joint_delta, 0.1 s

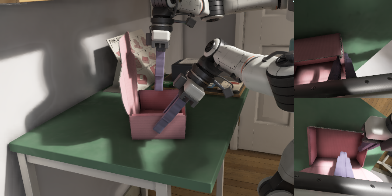R joints 82 9 -75 71 -103 91 -119, 540 16 922, 8 14 -99, 0 99 14, 0. L joints 63 36 -84 113 -152 82 -100, 537 123 839, 63 2 -78, -2 100 1, 11. Torso joints 343. Camera 481 903 1200, 10 -94 -33, -99 -9 -5

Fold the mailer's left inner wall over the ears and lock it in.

R505405501374510476472500 L495487494492506496497498
